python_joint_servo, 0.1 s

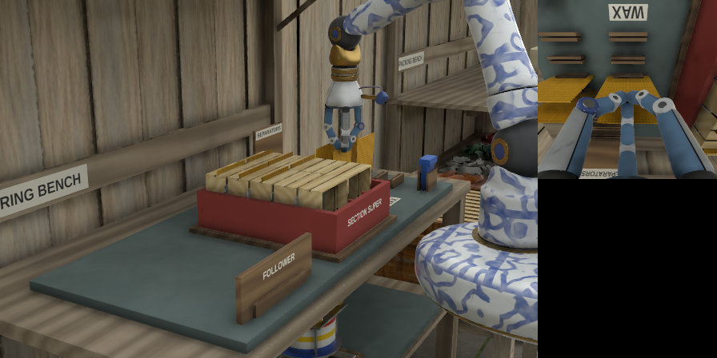R joints 39 21 24 99 -11 62 -71, 485 -154 996, 0 -1 -100, 51 86 -1, 0, tips 0 -7 146, 6 3 146, -8 5 147. Torso joints 506. Base. Camera -204 1318 1373, 50 -82 -27, -86 -51 -1
arm.servo_j([0.681, 0.373, 0.426, 1.725, -0.186, 1.075, -1.233])
arm.gripper.move(0.000)
arm.move_thumb(0.000, -0.007, 0.146)
arm.move_index(0.006, 0.003, 0.146)
arm.move_middle(-0.008, 0.005, 0.147)
torso.move(0.506)
base.move(0.000, 0.000, 0.000)

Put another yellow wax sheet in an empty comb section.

arm.servo_j([0.683, 0.365, 0.427, 1.716, -0.181, 1.091, -1.238])
arm.move_thumb(0.000, 0.002, 0.142)
arm.move_index(-0.003, -0.002, 0.139)
arm.move_middle(0.005, -0.003, 0.139)
